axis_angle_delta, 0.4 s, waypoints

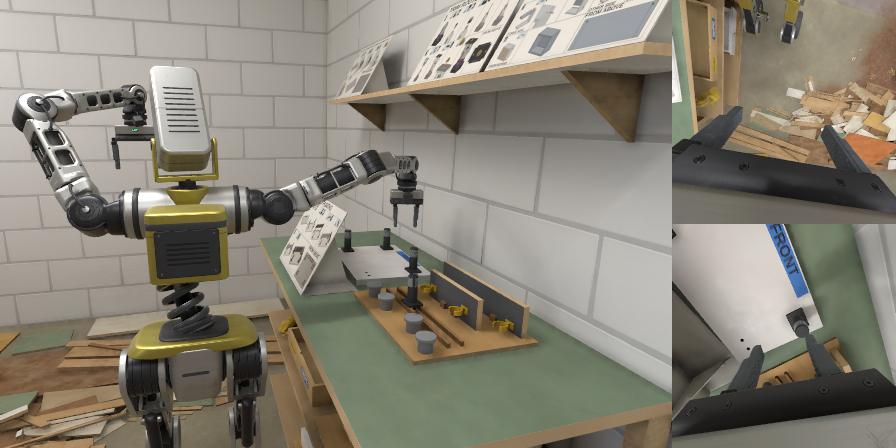R 280 -716 1032, 0 0 -100, -31 -95 0, 58. L 373 153 1246, 0 0 -100, 0 100 0, 110. Base. Camera -1104 -53 1371, 94 -27 -22, -28 -96 1

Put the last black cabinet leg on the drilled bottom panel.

right position: 0.0 0.0 0.0; rotation: 0.04 -0.41 0.91 0.1
base: -1.1 0.0 0.0
